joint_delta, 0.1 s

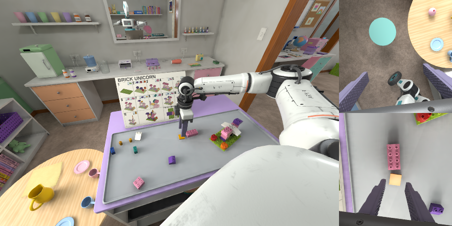R joints 92 68 -103 107 -92 80 -22, 424 -353 63, 0 0 -100, -87 49 0, 46. L joints -51 69 73 121 -91 114 -111, 255 500 180, 0 0 -100, 84 -55 0, 128. Torso joints 333. Base. Head -37 40. Camera 138 -51 531, 61 -46 -65, -60 -80 0

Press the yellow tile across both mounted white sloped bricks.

R495501499500496494499500 E501500
